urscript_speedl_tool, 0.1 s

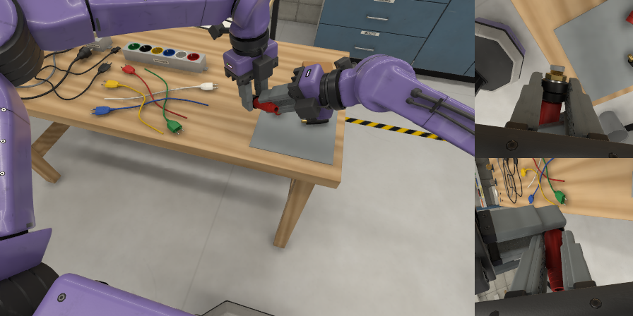R 66 375 414, -75 53 39, 55 83 -9, 20. L 37 391 437, 11 99 -3, 81 -7 58, 27. Camera 575, 0 81 58, 100 0 0

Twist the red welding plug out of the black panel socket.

speedl(in_tool([-0.002, -0.016, 0.002, -0.12, 0.04, -0.31]), a=5) # right
rq_move(255) # right
speedl(in_tool([0.000, 0.000, 0.000, 0.00, 0.00, 0.00]), a=5) # left
rq_move(255) # left
